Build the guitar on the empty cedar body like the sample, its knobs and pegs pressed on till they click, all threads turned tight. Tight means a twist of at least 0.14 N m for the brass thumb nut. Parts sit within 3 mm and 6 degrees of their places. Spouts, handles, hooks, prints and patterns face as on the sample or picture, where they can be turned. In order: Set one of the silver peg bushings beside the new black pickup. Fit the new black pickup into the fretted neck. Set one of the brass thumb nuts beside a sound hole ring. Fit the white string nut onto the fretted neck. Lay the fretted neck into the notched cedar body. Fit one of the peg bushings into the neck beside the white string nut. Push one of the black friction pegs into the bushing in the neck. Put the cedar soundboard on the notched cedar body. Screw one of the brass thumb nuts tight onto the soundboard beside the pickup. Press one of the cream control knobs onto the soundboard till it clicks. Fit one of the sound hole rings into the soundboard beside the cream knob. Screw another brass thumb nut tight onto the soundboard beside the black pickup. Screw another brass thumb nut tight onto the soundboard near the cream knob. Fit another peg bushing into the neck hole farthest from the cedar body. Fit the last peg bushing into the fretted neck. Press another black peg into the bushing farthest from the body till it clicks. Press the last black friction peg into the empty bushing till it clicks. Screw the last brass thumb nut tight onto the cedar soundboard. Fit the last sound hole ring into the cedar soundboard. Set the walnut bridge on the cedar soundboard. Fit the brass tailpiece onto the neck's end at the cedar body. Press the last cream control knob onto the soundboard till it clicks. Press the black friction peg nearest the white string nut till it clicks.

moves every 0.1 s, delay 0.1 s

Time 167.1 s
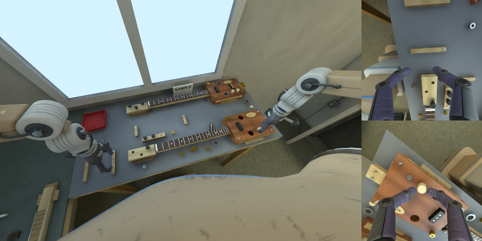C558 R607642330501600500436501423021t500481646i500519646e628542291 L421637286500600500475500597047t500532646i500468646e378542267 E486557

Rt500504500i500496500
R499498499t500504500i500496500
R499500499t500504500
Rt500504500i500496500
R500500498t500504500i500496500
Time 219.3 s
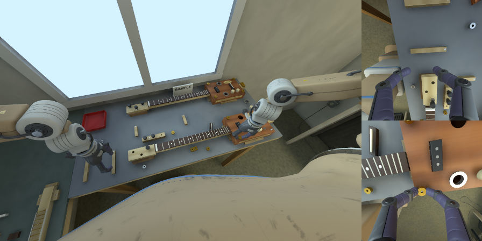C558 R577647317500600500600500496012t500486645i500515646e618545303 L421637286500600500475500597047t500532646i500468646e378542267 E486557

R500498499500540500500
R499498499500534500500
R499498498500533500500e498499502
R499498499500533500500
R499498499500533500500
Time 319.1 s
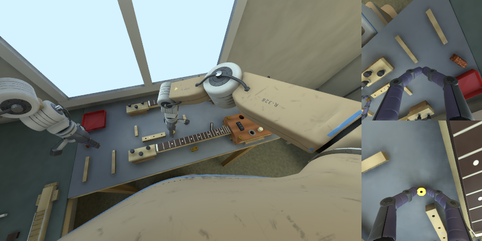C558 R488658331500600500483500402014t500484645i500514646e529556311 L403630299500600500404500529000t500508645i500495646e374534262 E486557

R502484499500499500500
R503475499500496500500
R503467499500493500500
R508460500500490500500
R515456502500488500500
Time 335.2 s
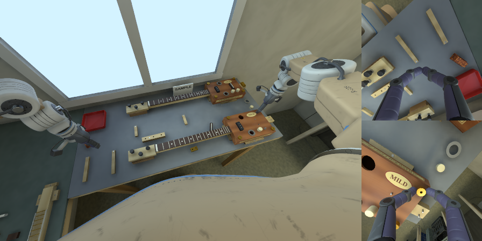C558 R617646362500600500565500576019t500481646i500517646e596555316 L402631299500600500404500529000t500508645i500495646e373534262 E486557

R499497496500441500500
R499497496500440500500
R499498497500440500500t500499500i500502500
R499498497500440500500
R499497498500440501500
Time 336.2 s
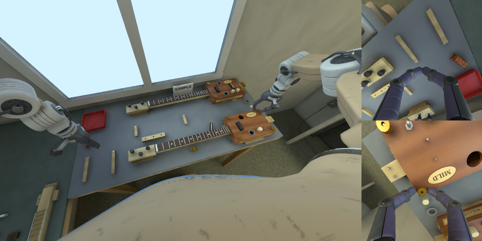C558 R617646362500600500401500513024t500480646i500520646e603548314 L402631299500600500404500529000t500508645i500495646e373534262 E486557

R499498498500440500500e495503502
R499498497500440500500e497502501
R498497498500440500500e496501501
R499498498500440500500e495503501
R499498498501439500500e498503501
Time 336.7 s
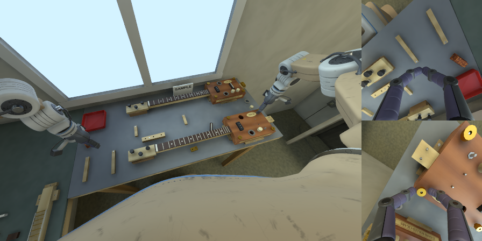C558 R617646362500600500443500418024t500479646i500520646e602549314 L402631299500600500404500529000t500508645i500495646e373534262 E486557

R499498497500441500500
R500498497500440500500e496502502
R499498498500439500500
R499498498500439500500e496502501
R499497498500441500500e496503501
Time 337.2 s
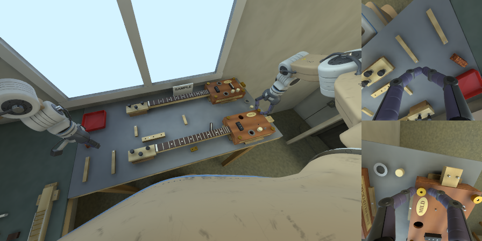C558 R617646362500600500549500413024t500479646i500520646e602548314 L402631299500600500404500529000t500508645i500495646e373534262 E486557

R499498498500441500500
R499498498500442500500t500504500i500496500
R499498498500452500500
R499498498501466500500t500504500i500496500
R499498497501481501500t500504500i500496500
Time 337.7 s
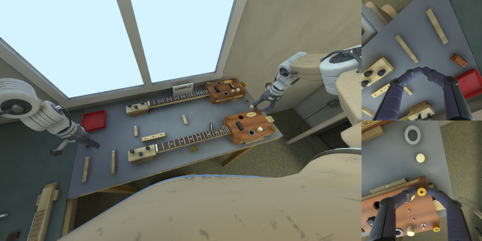C558 R617646362501600500600499496019t500482646i500518646e603546314 L402631299500600500404500529000t500508645i500495646e373534262 E486557

Rt500499500i500496500
Rt500503499i500494498
Rt500509497i500487495
R499498498t500512495i500485493
Rt500507497i500491496
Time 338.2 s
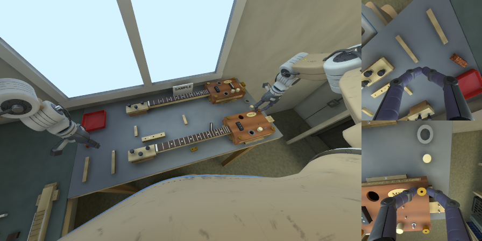C558 R617646361500600500599500513015t500484646i500515646e604545314 L402631299500600500404500529000t500508645i500495646e373534262 E486557

R499497498500502499500
R499497498500512499500
R499498498500525500500 Li500503498
R499498498500541500500
R499497498500553500500t500507498i500490497 Lt500499499
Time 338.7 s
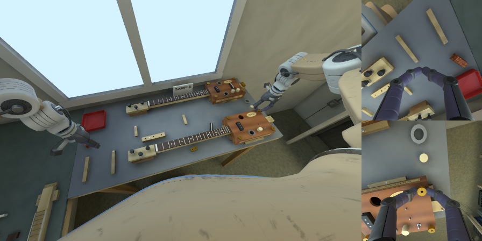C558 R617646361500600500600500495014t500484645i500515646e603546314 L402631299500600500404500529000t500508645i500495646e373534262 E486557

R499497498500558500500t500508497i500489496
R500498498500559500500t500510497i500487495
R499498498500559500500t500511496i500485494e487514504 Li500503499
R499497498500558500500t500512495i500483493
R499498497500559500500 Lt500498499
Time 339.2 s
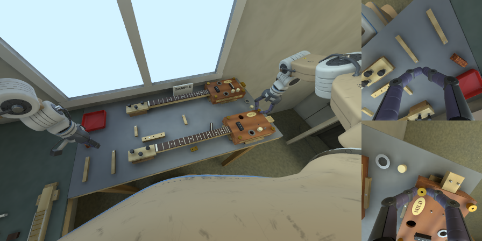C558 R617646362500600500546500411013t500485646i500515646e601551314 L402631299500600500404500529000t500509645i500495646e373534262 E486557

R499498497500560499500
R499497497500559499500e478510507
R499497497500559500500 Lt500498500
R499498497500560500500
R499498497500559500500e500500500 Li500504499
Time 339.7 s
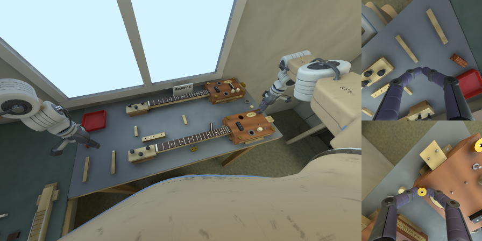C558 R617646362500600500443500418013t500485645i500515646e593557317 L402631299500600500404500529000t500509645i500495646e373534262 E486557

R499497496500559500500
R499497496500559500500 Lt500498499
R499498497500560500500e501499500
R498498497500560500500
R498497497500561500500e501499500
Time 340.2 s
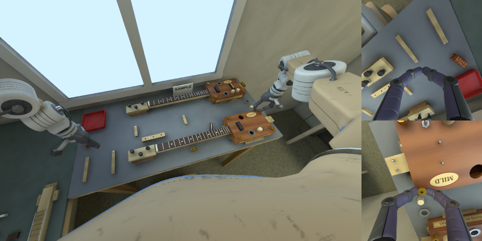C558 R618646362500600500401500512013t500485645i500515646e593557317 L402631299500600500404500529000t500509645i500495646e373534262 E486557

R498497497500561500500e501499500
R499497497500559500500
R499498497500559500500e500500500
R498498497500560500500
R498497497500560500500e499500500
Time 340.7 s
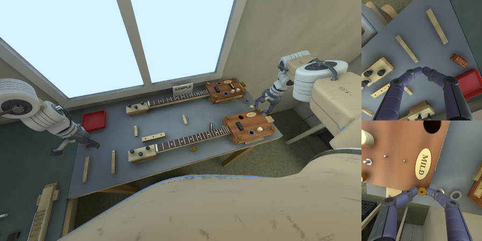C558 R618646362500600500466500594013t500485645i500515646e593557317 L402631299500600500404500529000t500509645i500495646e373534262 E486557

R499497497500560500500e500499500
R499498497500557499500
R499498497500548499500e498501501
R499497497501534500500t500509497i500487495e504498499
R499497497501518500500t500503499i500495499
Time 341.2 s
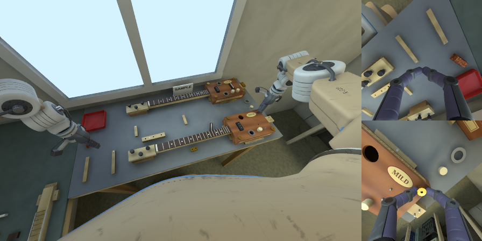C558 R618646362500600499563500578013t500485645i500515646e592557317 L402631299500600500404500529000t500509645i500495646e373534262 E486557

R499498497500503500500t500499500i500501500
R499498497500488500500t500497500i500503500
R499498497500476500500t500497500i500503500
R498497497500460500500
R499497497500447500500
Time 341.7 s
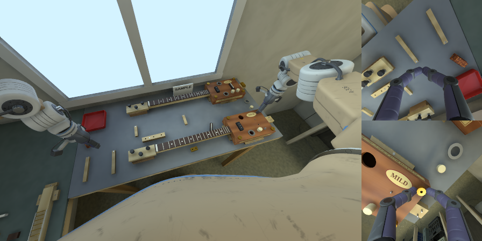C558 R618646362500600500561500579019t500482646i500517646e595556316 L402631299500600500404500529000t500509645i500495646e373535262 E486557

R499498497500441500500i500501500
R499498497500440500500t500499500i500502500
R499497497501440500500
R499497497500440501500t500499500
R499498497500441500500t500499500
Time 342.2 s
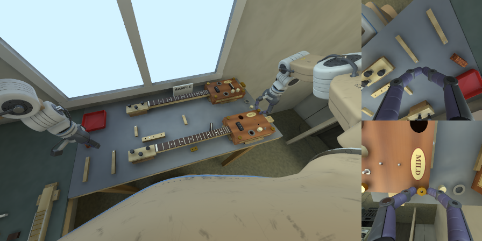C558 R618646362500600500462500593023t500480646i500519646e602551314 L402631299500600500404500529000t500509645i500495646e373535262 E486557

R498498498500440500500i500501500e498497501
R499498497500441500500e497502501
R499497498500439500500
R499498498500441500500e496502501
R499498498500440500500e495504502 Li500503498
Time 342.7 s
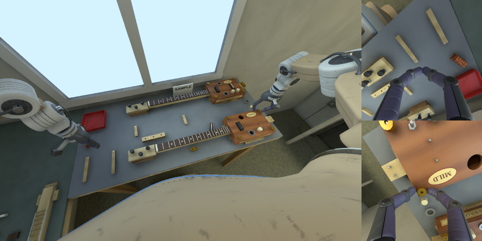C558 R617646362500600500400500508025t500479646i500520646e603548314 L402631299500600500404500529000t500509645i500495646e373534262 E486557

R499498497500440500500e496504501
R499497498500439500500e496501501
R499498498500441500500e495503502
R499498498500439500500
R499498498500439500500e496501501
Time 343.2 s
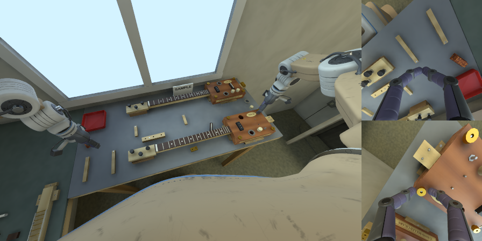C558 R617646362500600500447500415025t500479646i500520646e602549314 L402631299500600500404500529000t500508645i500495646e373534262 E486557

R499498498501441500500e498504501
R499498497500440500500
R500498497500439500500e497501502
R499498498500439500500e496503502
R499498498500440500500e496502501
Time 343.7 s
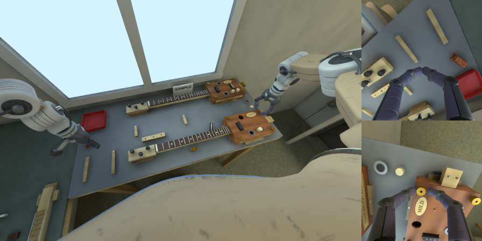C558 R617646362500600500562500421025t500479646i500521646e603549314 L402631299500600500404500529000t500508645i500495646e373534262 E486557

R499497498500440500500
R499497498500441500500t500505500i500496500
R499498497500452500500
R499498498500465501500i500496500
R499498498500481501500t500505500i500496500
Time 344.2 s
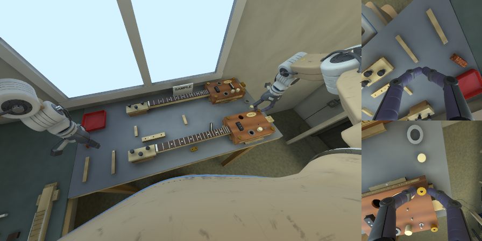C558 R617646362500600500600500502019t500483646i500518646e603546314 L402631299500600500404500529000t500508645i500495646e373534262 E486557

Rt500501500i500499500
Rt500505498i500492497
Rt500509496i500485494
Rt500513494i500481491
hold
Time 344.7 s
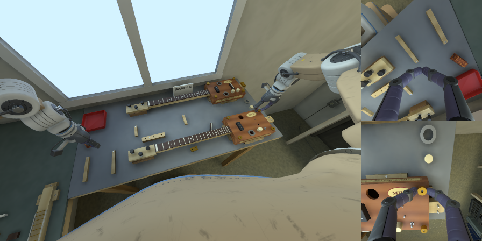C558 R617646362500600500598500518015t500484646i500516646e603545314 L402631299500600500404500529000t500508645i500495646e373534262 E486557

R500498498501502499500t500513495i500482493
R500497498501512499500
R500497498500525500500
R500498498500542500500
R499498498500554500500t500509497i500489496
